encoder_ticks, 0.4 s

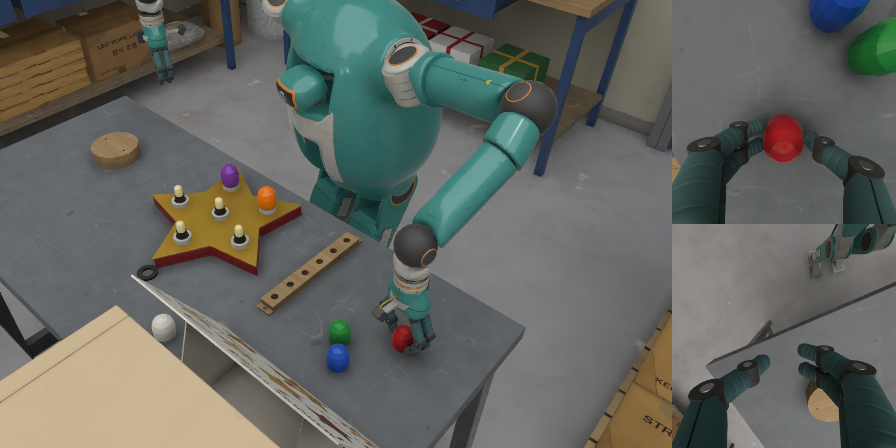R joints 59 112 -54 123 106 -76 -53, 319 -428 143, 0 1 -100, 15 99 1, 30, tips 0 -24 145, 12 23 146, -12 23 147. L joints 77 109 -100 100 -75 57 -88, 315 571 28, -1 0 -100, 0 -100 0, 39, tips 0 29 146, 12 -27 147, -12 -28 147. Torso joints 479. Base. Camera 866 1072 948, -46 -60 -66, -80 60 1
2715,3326,1430,3444,3250,1186,1448,30,0,-24,145,12,23,146,-12,23,147,2928,3286,909,3184,1192,2699,1044,39,0,29,146,12,-27,147,-12,-28,147,479,0,0,2048

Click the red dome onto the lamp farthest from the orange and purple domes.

2715,3327,1429,3444,3250,1187,1448,30,0,-24,145,12,24,147,-12,23,147,2935,3297,918,3189,1194,2716,1043,19,0,5,137,12,-9,141,-12,-9,141,479,0,0,2048
